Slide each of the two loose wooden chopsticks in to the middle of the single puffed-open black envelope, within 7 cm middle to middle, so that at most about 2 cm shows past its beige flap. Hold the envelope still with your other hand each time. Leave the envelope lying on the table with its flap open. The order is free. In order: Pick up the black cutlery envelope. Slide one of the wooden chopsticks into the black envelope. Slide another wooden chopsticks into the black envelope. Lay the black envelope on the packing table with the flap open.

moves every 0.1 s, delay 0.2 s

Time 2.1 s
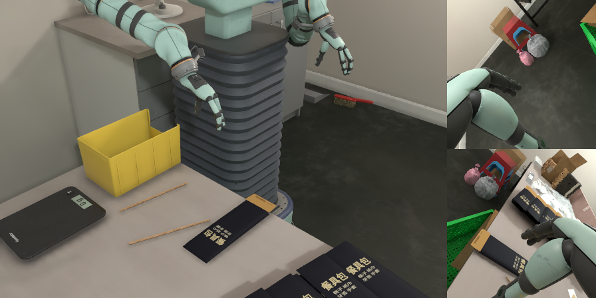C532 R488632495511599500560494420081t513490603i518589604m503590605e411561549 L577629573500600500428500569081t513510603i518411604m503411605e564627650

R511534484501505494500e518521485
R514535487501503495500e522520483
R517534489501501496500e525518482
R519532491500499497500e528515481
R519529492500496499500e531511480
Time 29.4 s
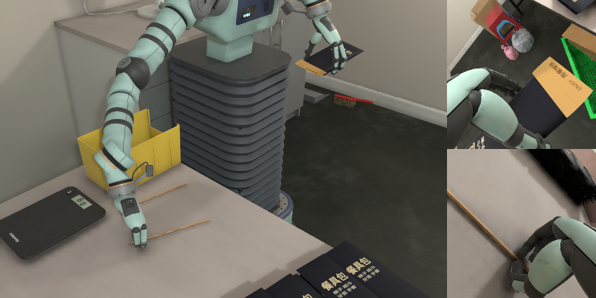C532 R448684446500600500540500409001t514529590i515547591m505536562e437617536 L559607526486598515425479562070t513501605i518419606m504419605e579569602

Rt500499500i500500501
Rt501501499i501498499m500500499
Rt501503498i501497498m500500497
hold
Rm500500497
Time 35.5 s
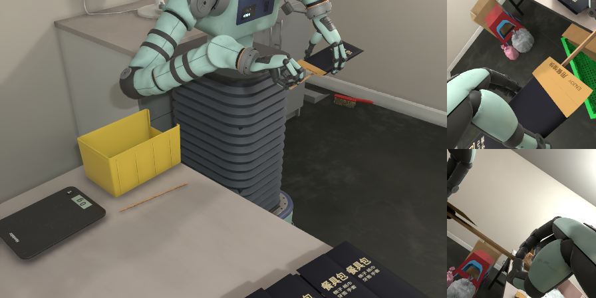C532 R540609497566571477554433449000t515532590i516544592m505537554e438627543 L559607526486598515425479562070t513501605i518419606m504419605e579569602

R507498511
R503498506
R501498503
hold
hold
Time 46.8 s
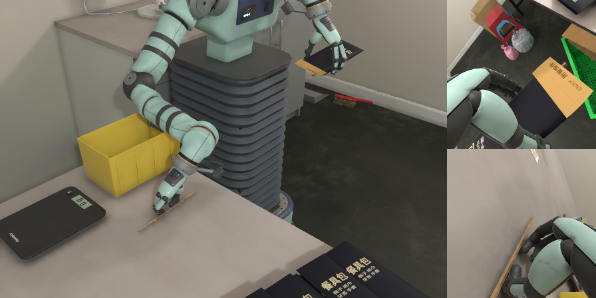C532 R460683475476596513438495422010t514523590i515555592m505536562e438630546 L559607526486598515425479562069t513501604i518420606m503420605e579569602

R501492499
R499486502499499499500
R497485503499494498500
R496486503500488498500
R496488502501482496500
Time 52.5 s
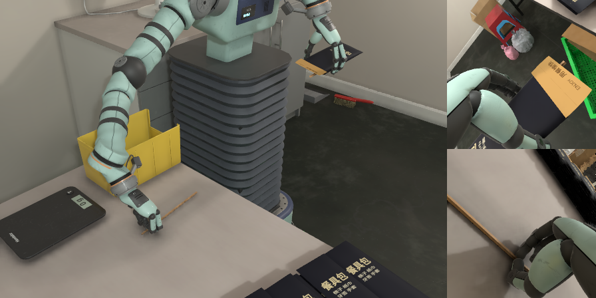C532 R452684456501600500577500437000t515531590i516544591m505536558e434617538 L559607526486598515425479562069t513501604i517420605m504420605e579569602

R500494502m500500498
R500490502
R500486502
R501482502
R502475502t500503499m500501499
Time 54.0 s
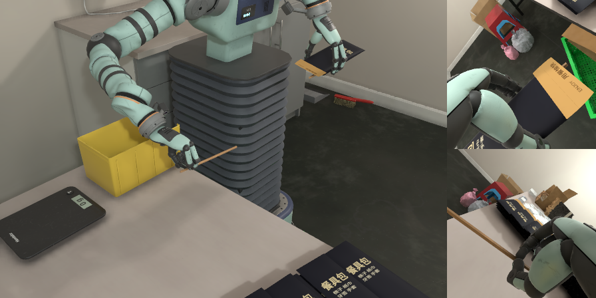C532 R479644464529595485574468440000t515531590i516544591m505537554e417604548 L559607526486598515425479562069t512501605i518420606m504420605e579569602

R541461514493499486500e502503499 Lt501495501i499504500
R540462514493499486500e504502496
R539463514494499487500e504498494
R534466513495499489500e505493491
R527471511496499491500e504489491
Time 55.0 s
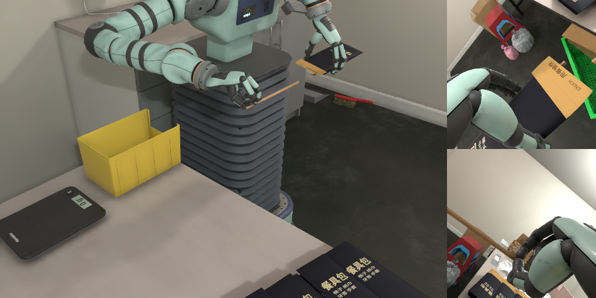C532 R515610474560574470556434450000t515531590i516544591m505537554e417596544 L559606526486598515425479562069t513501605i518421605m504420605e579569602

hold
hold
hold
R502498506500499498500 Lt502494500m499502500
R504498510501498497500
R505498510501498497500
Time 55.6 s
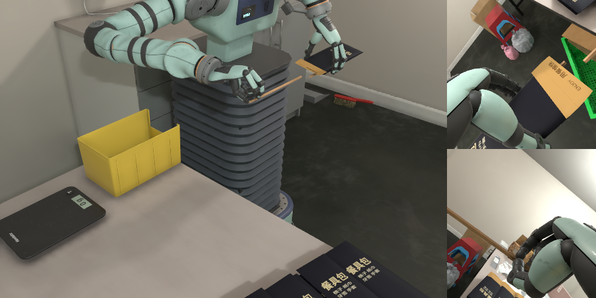C532 R516608475560574470556434450000t515531590i516544591m505537554e418595543 L559607526486598515425479562069t513501605i518421605m504420605e579569602

R505498510501498497500
R506498511 Lt499495501
R508497511e501501499
R509496512500499500500e503504498
R509496512e505513499
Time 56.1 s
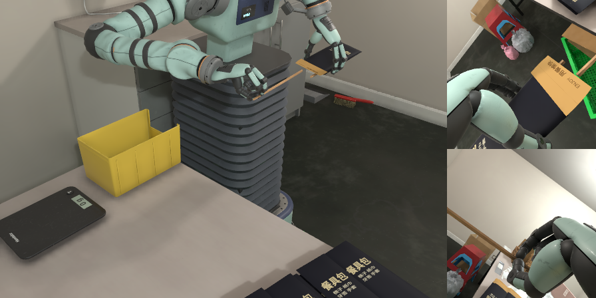C532 R518608479565571473554432451000t515531590i516544591m505537554e417597544 L559607526486598515425479562068t514501604i518420605m503420605e579569602

R508497511e505515500
R507498510e505513500
R508498511e504511500
R508498512e506512499
R511498514e507516500
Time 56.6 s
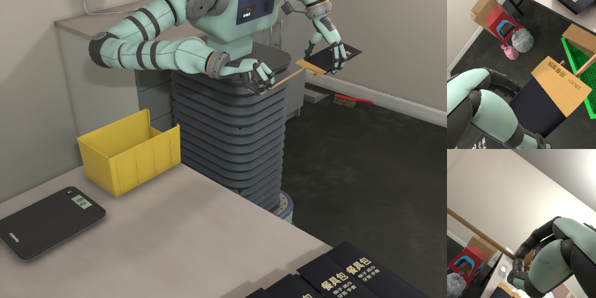C532 R523607484565571474555432451000t515531590i516544591m505537554e420603544 L559607526486598515425479562069t513501605i518421605m503420605e579569602

R513498517e510518500
R517498522e513521500 Lt499494500m501501500
R521499527e517524499
R523499530e520525498
R524499530e522523497
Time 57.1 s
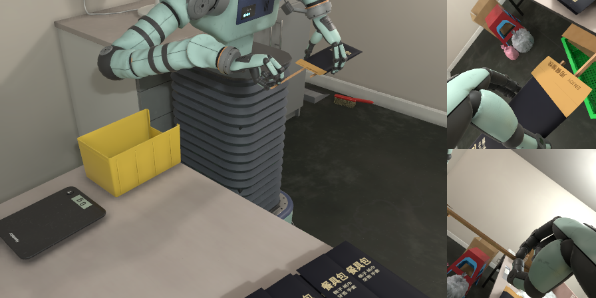C532 R530607492565571474555432451000t515531590i516544591m505537554e425613545 L559607526486598515425479562068t513501605i518420605m503420605e579568602

R522498528
R519498525
R513498518
R507498511
R503499506
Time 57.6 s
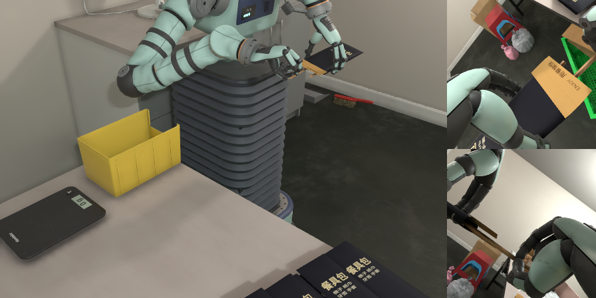C532 R542608507565571474555432451000t515532590i516544591m505537554e436625543 L559607526486598515425479562068t512501604i518420605m504420605e579569602

hold
hold
Rt501502499
Rt500501500i500499500
Rt500499500i500501500
Rt500498500i500502500
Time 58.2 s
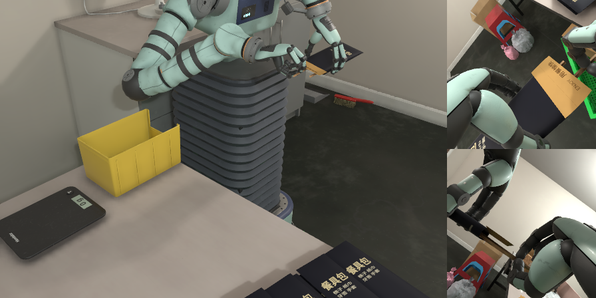C532 R544608510565571474555432451000t515531590i516544591m505537554e438627543 L559607526486598515425479562068t512501604i518420605m504420605e579569602

Rt500498500i500502500
Rt500496500i500505500m500500501
Rt500492500i499510500m500499504
Rt500494501m500499506
Rt500496500i499507500m500499506
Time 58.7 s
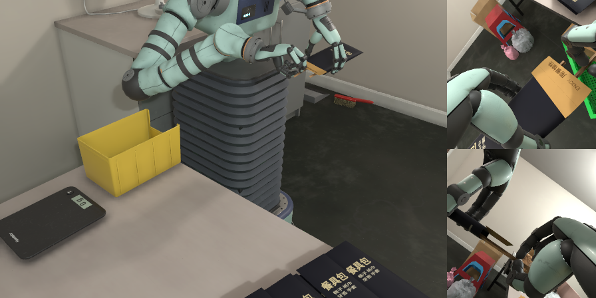C532 R544608510565571474555432451000t515529590i516546591m505537554e438627543 L559607526486598515425479562068t512501604i518420605m504420605e579569602

Ri499503500m500500504
R499498501 Lt501495501m499502500
R497498498
R494498494m500500501
R490498490
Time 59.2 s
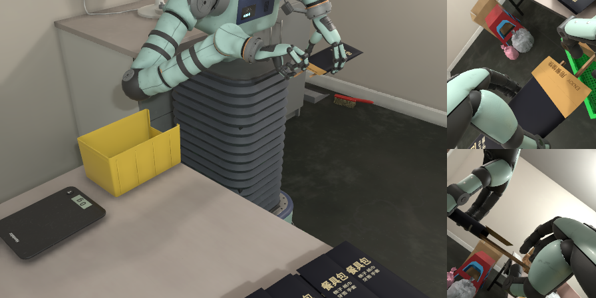C532 R544608509565571474555432451010t515524590i515555591m505536561e438627543 L559607526486598515425479562068t512501604i518420605m504420605e579569602

R488498487
R488498488
R492497489
R500494491
R507491491
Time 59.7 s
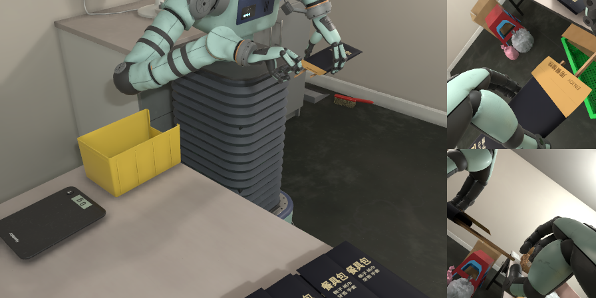C532 R539607504565571474555432451010t515524590i515556591m505536562e432622544 L559607526486598515425479562068t513501605i518420605m503420605e579569602

R508493496
R505496502
R504497507
R506498511
R509499513
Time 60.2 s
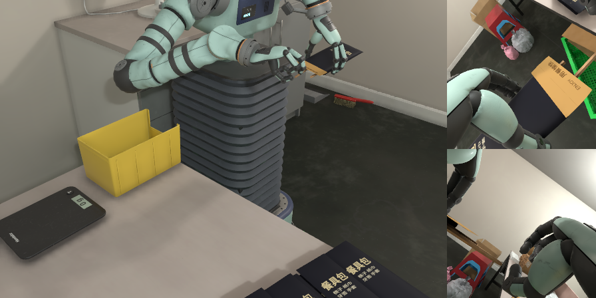C532 R540605499565571474555432451010t515524590i515556591m505536562e434620540 L559607526486598515425479562068t513501605i518420605m503420605e579569602

R512499515
R511498514
R509499513
R507498510
R504498507
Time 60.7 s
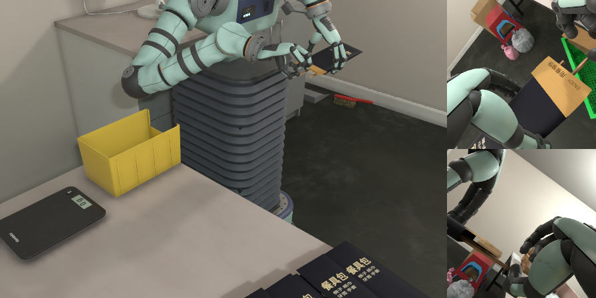C532 R545606506565571474555432451010t515524590i515556591m505536562e439624540 L559607526486598515425479562068t513501605i518420605m503420605e579569602

R501498503
R498498500 Lt499494500m501502500
R495498496
R492498492
R492498491
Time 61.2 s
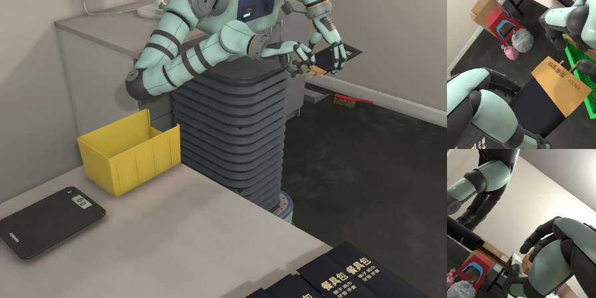C532 R547605508565571474555432451010t515524590i515556591m505536562e441625540 L559607526486598515425479562068t513501605i518420605m503420605e579569602

R493498493
R496498497
hold
hold
R503499500
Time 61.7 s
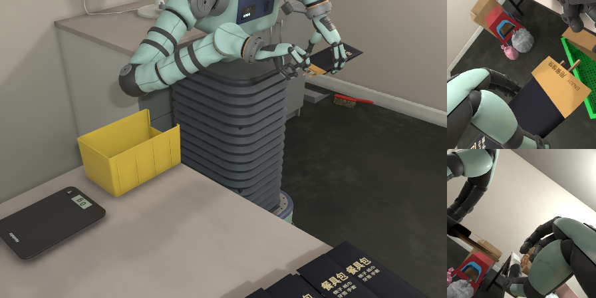C532 R543605503565571474555432451010t515524590i515556591m505536562e437622540 L559607526486598515425479562068t512501604i518421605m504420605e579569602

R507500498
R509500498 Lt501495501
R509500500
R507500503
R505498506
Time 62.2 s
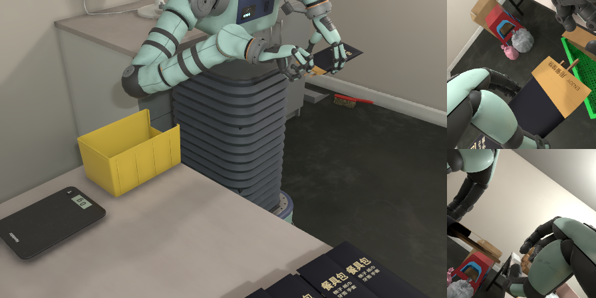C532 R546606502565571474555432451010t515524590i515556591m505536562e440623539 L559607526486598515425479562068t512501604i518421605m504420605e579569602

R505498508
R505498509
R505498508
R504498507
R501498503
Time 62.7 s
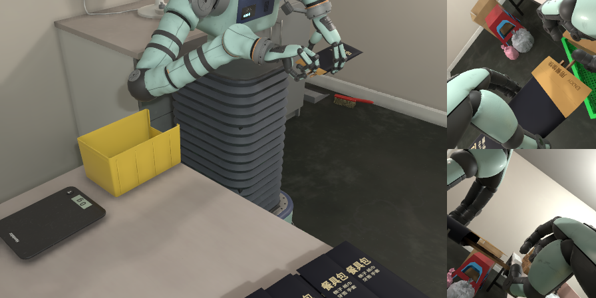C532 R549606505565571474555432451010t515524590i515556591m505536562e444625538 L559607526486598515425479562068t513501604i518421605m504420605e579569602

R498498499
R494499495
R492498493
R492497492
R493498493
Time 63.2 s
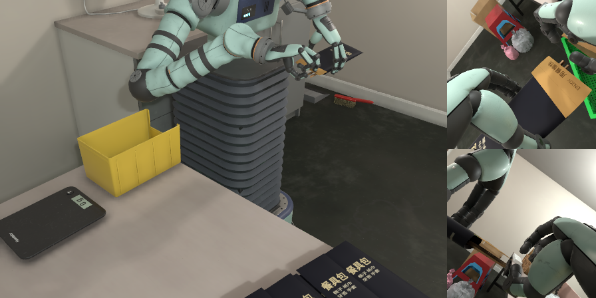C532 R550606505565571474555432451010t515524590i515556591m505536562e443625538 L559607526486598515425479562068t513501604i518421605m504420605e579569602

R496498496
hold
R500498502
hold
R500498501
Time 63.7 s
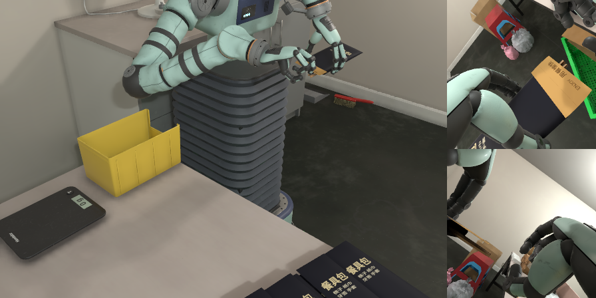C532 R546606501565571474555432451010t515524590i515556591m505536562e440623538 L559607526486598515425479562068t513501604i518421605m504420605e579569602

R497496499
R495493496 L499499502500501500500
R492490492 L498501503499505500500e504499501
R489489489 L498504505499510501500
R486491490500499503500 L497507508499515501500e517505505
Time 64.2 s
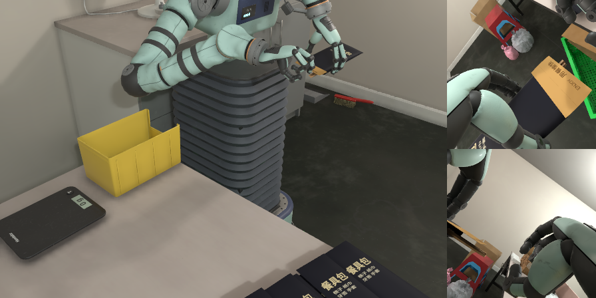C532 R545605500565571474555432451010t515524590i515556591m505536562e439621538 L559607526486598515425479563068t513501604i518421605m504420605e579569602

R485494493500497506500 L495510510498520501500
R488501501500494508500 L494513511497524501500
R492508509501493510500 L494514512497526501500
R494513512501493510500 L494514512497526501500
R496514514501493510500 L494514512497527501500
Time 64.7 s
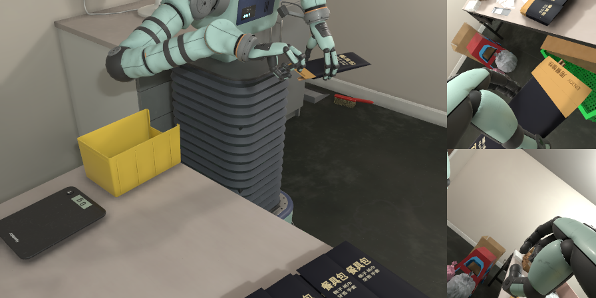C532 R539602495562575476561436453010t515524590i515556591m505536562e430608536 L557611529489598516445480581068t513501604i518421605m504420605e589573605

R497514515501493511500 L493515512498527501500
R497515516501493511500 L493516512498527501500
R497515516501493510500 L494515512497527501500
R497515516501493510500 L494514512497527501500
R497515516501493511500 L494515512497527501500
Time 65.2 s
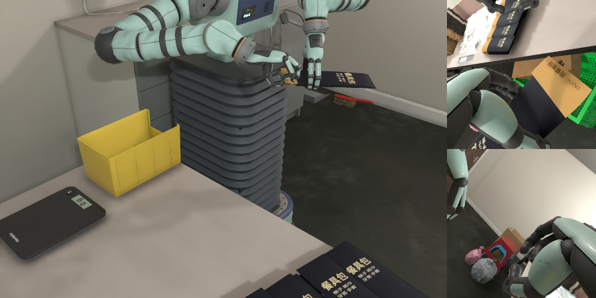C532 R536611502548586485578450461010t515524590i515556591m505536562e426596535 L553620535496599515492485599068t513501604i518421605m504420605e599586611

R497515516501493511500 L493515512497527501500
R497515516501493510500e503490496 L494515512498527501500
R497515516501493510500e506493495 L494515512498527500500
R497515516501492510500 L493515512497527500500
R498515516501492510500 L493515512497527501500
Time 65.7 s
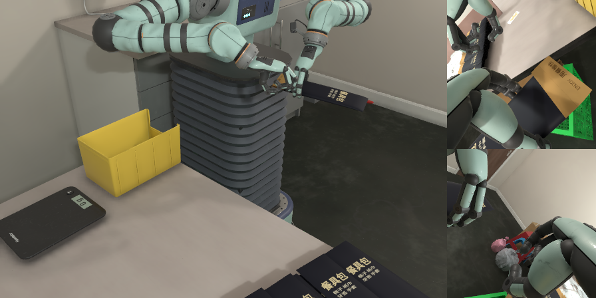C532 R533622511530595493591469473010t515524590i515556591m505536562e427588534 L550630541501600510547491588068t513501604i518421605m504420605e602598616

R498515516501493511500 L494515512497527501500
R499516517501493511500 L494515512497527501500
R502516518501493510500 L494515512497527501500
R504516518501494509500 L494515511497527500500
R509515516501495507500 L494515511497527500500
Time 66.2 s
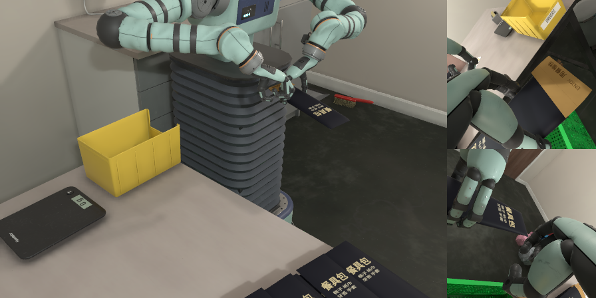C532 R532631519512599498598488486010t515524590i515556591m505536562e431585530 L546640546502600503585497553068t513501604i518421605m504420605e600607619

R515512515501496505500 L494514511498526500500
R516507512 L495511510498522501500
R513504508 L497508508498517501500
R510502506 L497505507499512500500
R507501505 L498503505499508499500
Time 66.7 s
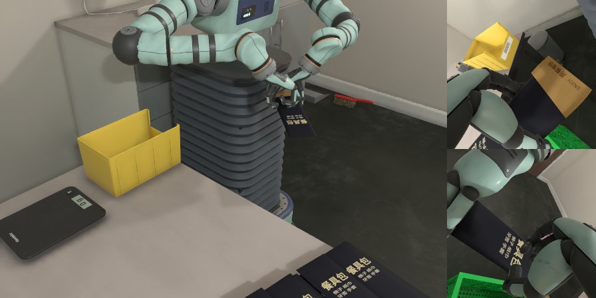C532 R537640527500600500600500494010t515524590i515556591m505536562e441594525 L543648551501600497600500508068t513501604i518421605m504420605e595612618

R504499503 L499501503499504500500
L499499502500501500500
hold
L500499501500500500500
hold
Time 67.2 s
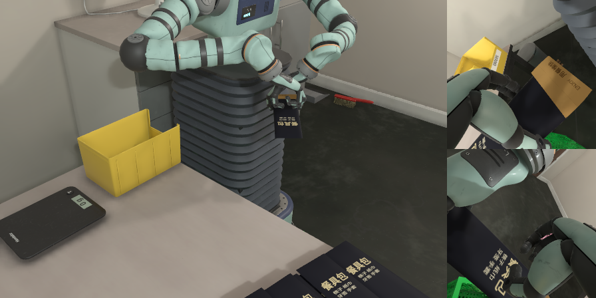C532 R540641528500600500600500494010t515524590i515556591m505536562e444598524 L542650553500600495600500494068t513501604i518421605m504420605e594613617

L500498502t502494501m499502500
hold
hold
Rt500497504i499503505m500500504
Rt500489511i499514512m499502517 Lt499494501
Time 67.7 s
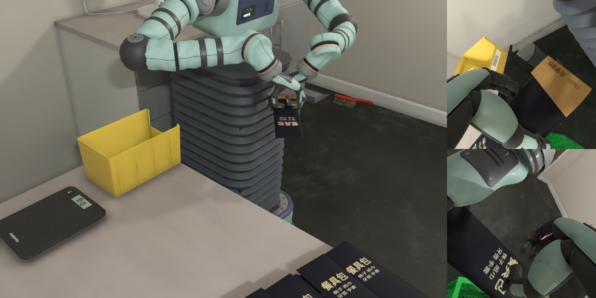C532 R540641528500600500600500494010t515524590i515556591m505536562e444598524 L542650553500600495600500494068t513501605i518420605m503420605e594613617

Rt501477514i501526513m498519535
Rt501473510i502527508m498546538
Rt499477504i504520502m499546527
Rt498486500m500538510
Rt498493499i502503499m500519501
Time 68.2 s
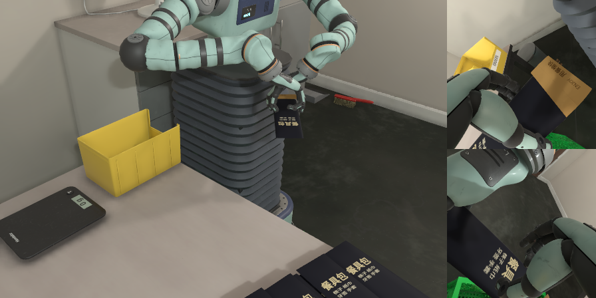C532 R540641528500600500600500494048t515504604i515580605m504551596e444598524 L542650553500600495600500494068t513501605i517420605m503420605e594613617

hold
hold
R500502503 Lt499494500
R501505505
R501508506500499501500
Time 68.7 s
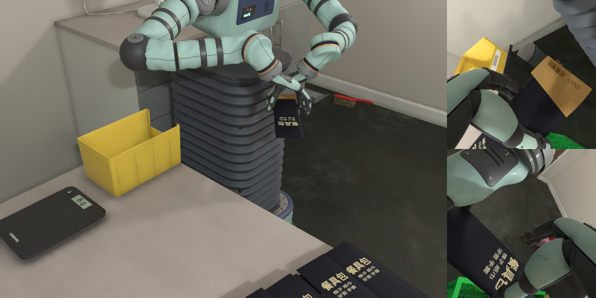C532 R540641528500600500600500494081t513490603i517586605m503589606e444598524 L542650553500600495600500494068t513501605i517420605m503420605e594613617

R501510507
R501510507
R500510506
R500509504
R500507503
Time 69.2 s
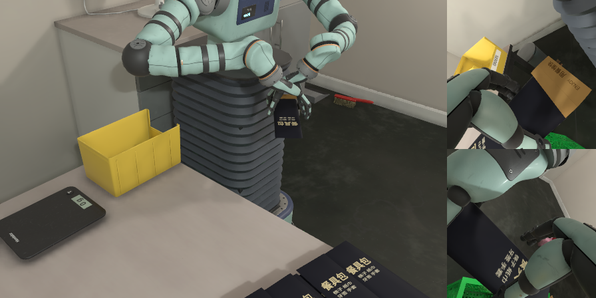C532 R541646531499600500600501495081t513490603i517586605m503590606e445602525 L542650553500600495600500494068t512501604i517420605m503420605e594613617

R500505503
R500504503
hold
hold
hold
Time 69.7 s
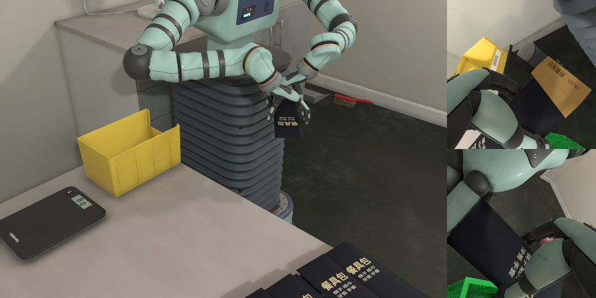C532 R541651532499600500600501495081t513490603i517586605m503590606e445605526 L542650553500600495600500494068t512501604i517420605m503420605e594613617

Rt499505501i500497500m500494499
Rt499511501i500497500m500489499
Rt500508501i500498500
Rt500506500i500505499m500495500
Rt500502500i500503499m500500501
Rt500504501i500501500m500501501
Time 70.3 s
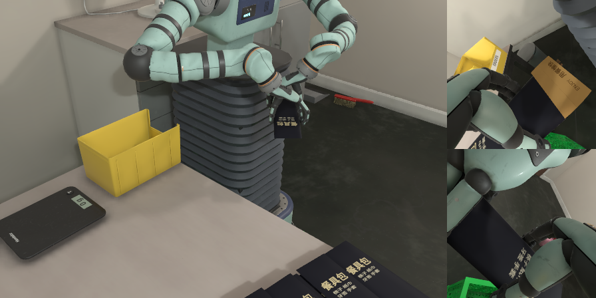C532 R541651532500600500600500495071t513497604i517581607m503581605e445605526 L542650553500600495600500494068t512501604i518420605m503420605e594613617

Ri500499500
Rt500505501i500497501m500497500
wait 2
Lt500497500i500502500m501501500
Lt500501500i500500501m500501500
Li500499500m500499500
Lt500502500i500498500m500498500
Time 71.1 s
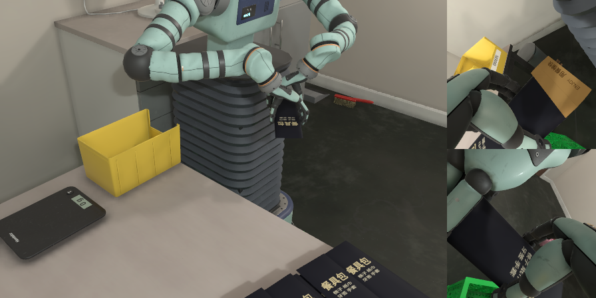C532 R541651532500600500600500495069t512499605i517582606m503579606e445605526 L542650553500600495600500494070t513502604i517420606m503420605e594613617

Lt500502500i500498500m500497500
Lt500503500i500497500m500496500
Lt500507499i500493499m500492500
hold
hold
hold
